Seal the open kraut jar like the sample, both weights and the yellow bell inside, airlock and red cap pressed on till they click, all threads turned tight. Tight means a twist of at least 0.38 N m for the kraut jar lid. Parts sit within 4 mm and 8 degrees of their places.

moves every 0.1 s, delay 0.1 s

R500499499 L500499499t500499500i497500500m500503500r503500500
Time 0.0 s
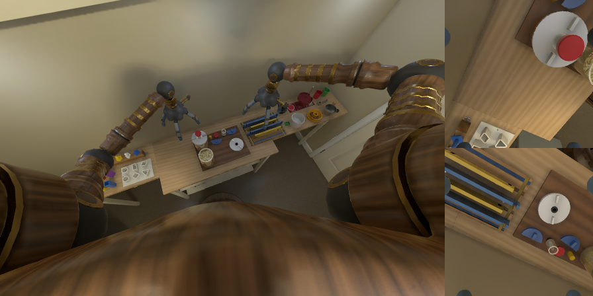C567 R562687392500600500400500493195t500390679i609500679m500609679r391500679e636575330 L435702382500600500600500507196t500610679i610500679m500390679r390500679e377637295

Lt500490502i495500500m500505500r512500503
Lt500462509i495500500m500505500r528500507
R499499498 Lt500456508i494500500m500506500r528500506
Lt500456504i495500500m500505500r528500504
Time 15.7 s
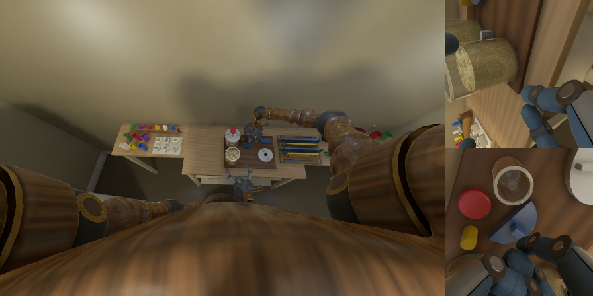C567 R554758377491597477465475410000t500532619i514500679m500497660r486500679e608623328 L528754306484564575579554471097t500517679i600500679m500400679r483500679e442671250

Ri509500500r491500500
hold
Ri503500500r497500500
hold
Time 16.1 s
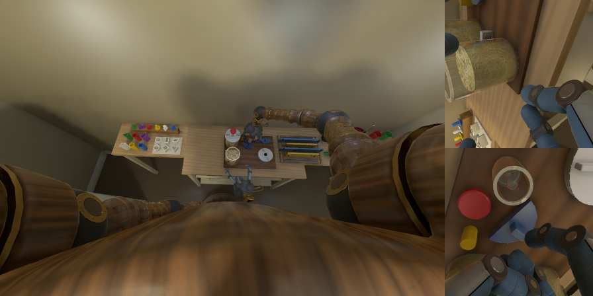C567 R554758377491597477465476410000t500533619i524500679m500497660r476500679e608623328 L528754306484564575579554471097t500517679i600500679m500400679r483500679e442671251

hold
R498507496500501499500
R497515493e489508500
R496518493500501500500e488510499
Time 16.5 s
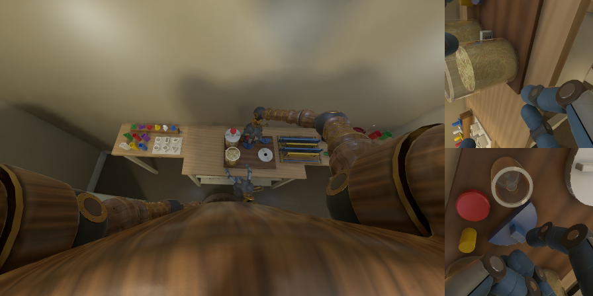C567 R554761376491597477464475410000t500533618i525500679m500497660r475500679e606625328 L528754306484564575579554471097t500517679i600500679m500400679r483500679e442671251

R497517495e488511498
R498515496e488510498
R499511498
R500505499501501500500
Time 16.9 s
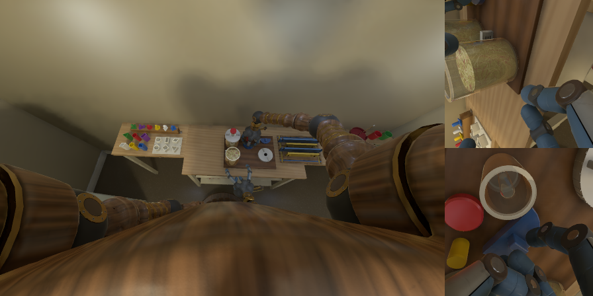C567 R553768375491597477464475410000t500533619i525500679m500497660r475500679e602629327 L528754306484564575579554470097t500517679i600500679m500400679r483500679e442671250

hold
hold
hold
Ri488500499r512500499
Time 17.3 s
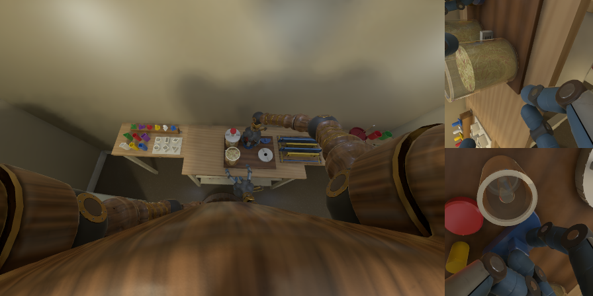C567 R553769375490597478463476410000t500533618i525500679m500497660r475500679e602629327 L528754306484564575579554471097t500517679i600500679m500400679r483500679e442671251

hold
Ri488500499r512500499
Ri488500496r512500496
Ri488500496r514500495
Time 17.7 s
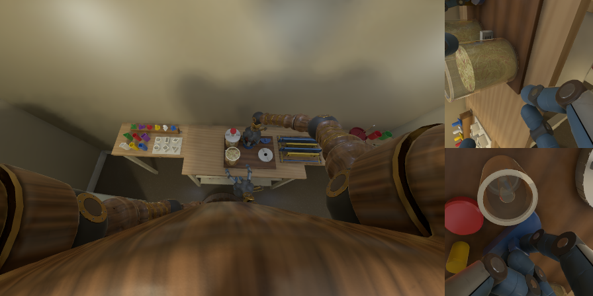C567 R553769375490597478463476410000t500532619i514500679m500497660r486500679e602629327 L528754306484564575579554471097t500517679i600500679m500400679r483500679e442671251

Ri483500492r516500493
Ri482500491r517500492
Rr518500491
hold
hold
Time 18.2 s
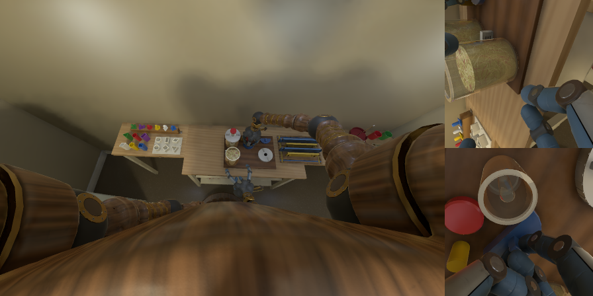C567 R553768375490597478463476410000t500533618i513500680m500497660r487500681e603629327 L528754306484564575579554471097t500517679i600500679m500400679r483500679e442671251

R498490498500503498500
R497480497501508497500
R495473495502518496500e524495490
R494472492502528494500e525498485
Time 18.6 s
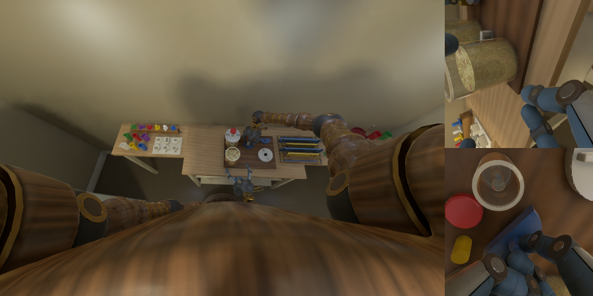C567 R552761374491598481449479416000t500532619i513500681m500497660r487500681e609626325 L528754306484564575579554470097t500517679i600500679m500400679r483500679e443671250

R492472491503532494500
R490473491503533494500
R490474490502533495500
R489475490503533496500
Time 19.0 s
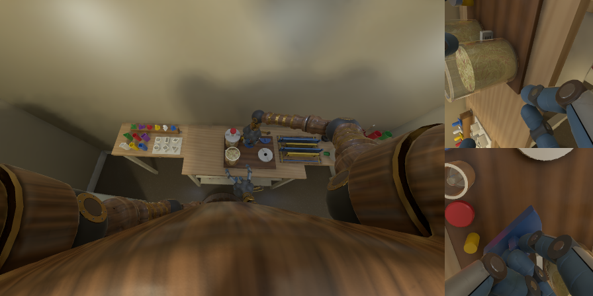C567 R549750371492599489414488450000t500533618i513500681m500497660r487500681e619624319 L528754306484564575579554471097t500517679i600500679m500400679r483500679e442671251

R489475489503533496500
R488475489503533497500e510505485
R487476489503533498500
R486477487503533498500
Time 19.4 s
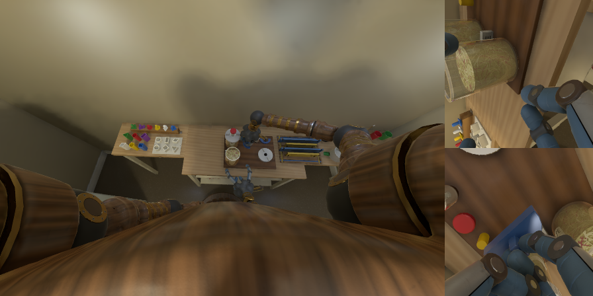C567 R544739367494600498400494498000t500532619i513500681m500497660r487500681e624627311 L528755306484564575579554471097t500517679i600500679m500400679r483500679e442671251

R485479487503533499500
R484479487504533500500
R482481486504533500500
R480483485504533501500
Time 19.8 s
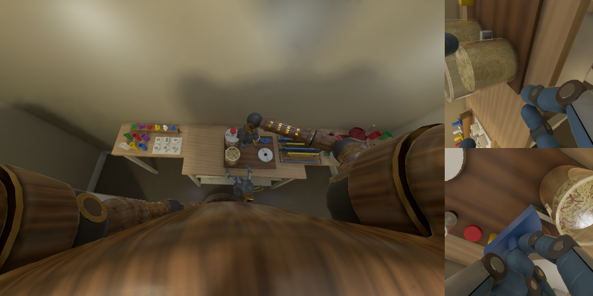C567 R537730362495600507412493546000t500533618i513500681m500497660r487500681e624636300 L528755306484564575579554471097t500517679i600500679m500400679r483500679e442671251

R479485485504533502500
R478487485505532502500
R477490484505532503500
R477494483505533504500
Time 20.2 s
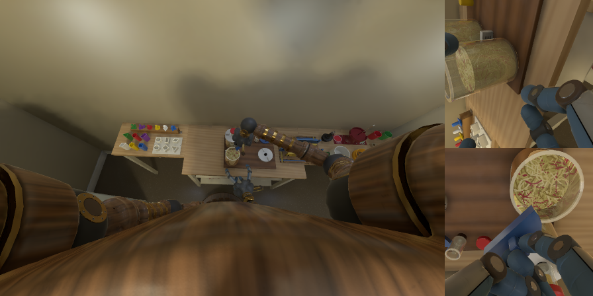C567 R529725357496599514440486579000t500533618i513500681m500497660r487500681e619645291 L528755306484564575579554471097t500517679i600500679m500400679r483500679e442671251

R477501483505533505500e478523475
R479508484505531505500e479519478
R484513488504524504500
R489515492502516503500
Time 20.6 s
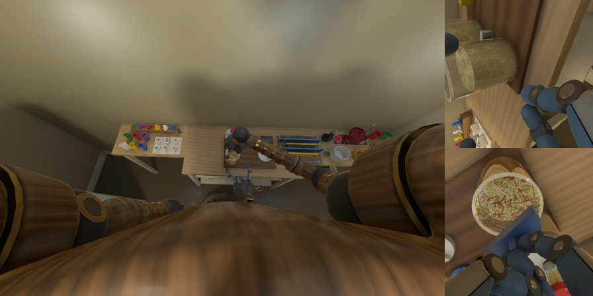C567 R520728351498597523488477596000t500533618i513500681m500497660r487500681e607657277 L528754306484564575579554471097t500517679i600500679m500400679r483500679e443671251

R495510495501508502500
hold
hold
hold
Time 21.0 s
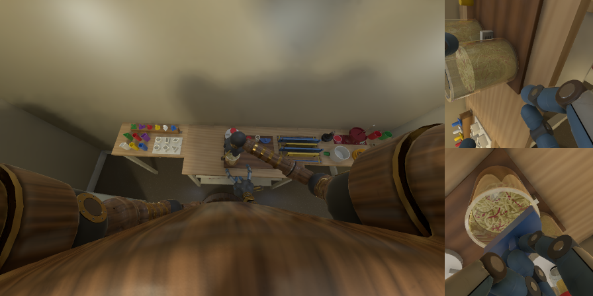C567 R519730350498597524495476597000t500533618i513500681m500497660r487500681e606658274 L528754306484564575579554471097t500517679i600500679m500400679r483500679e443671251

hold
R498501499501500498500
R498504498502500497500
R499505498
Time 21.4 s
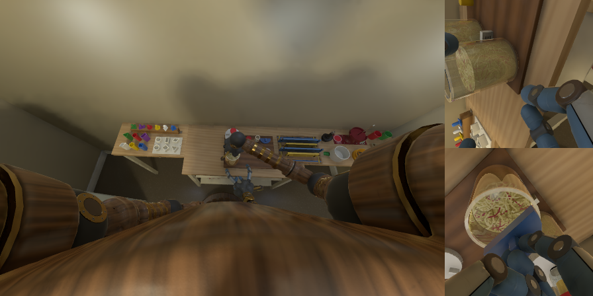C567 R519731350500597525495475597000t500533618i513500681m500497660r487500681e605659275 L528754306484564575579554471097t500517679i600500679m500400679r483500679e443671251

R500505499
R499505499
R499504499
R499504499
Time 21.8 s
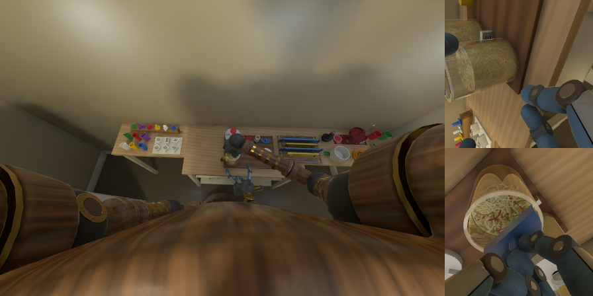C567 R519734350501597526494474596000t500533618i513500681m500497660r487500681e604659275 L528754306484564575579554471097t500517679i600500679m500400679r483500679e443671251

R499505499
R499505499
R499504500
R499504500
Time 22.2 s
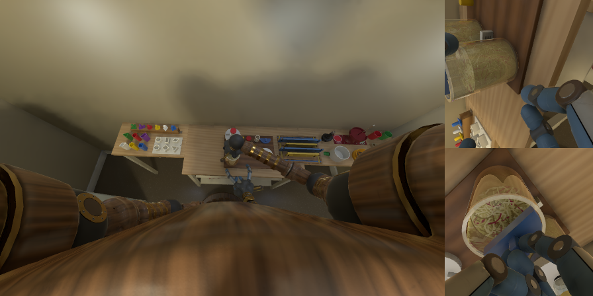C567 R519737350501597526494474596000t500533619i513500681m500497660r487500681e604659275 L528754306484564575579554471097t500517679i600500679m500400679r483500679e443671251

R499504499
R499504499
R499504499
R499505499
